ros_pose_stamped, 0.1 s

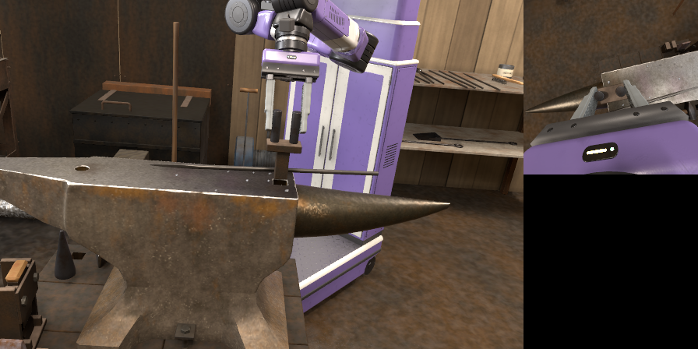R 697 510 463, 31 31 -90, 70 -71 0, 56. Camera 1385 1080 713, -69 -62 -37, -69 72 8
pose: {position: {x: 0.6970, y: 0.5096, z: 0.4628}, orientation: {x: -0.902, y: -0.371, z: -0.206, w: 0.085}}
gripper: {position: 0.0558}

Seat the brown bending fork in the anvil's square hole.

pose: {position: {x: 0.6966, y: 0.5093, z: 0.4654}, orientation: {x: -0.901, y: -0.371, z: -0.207, w: 0.086}}
gripper: {position: 0.0457}
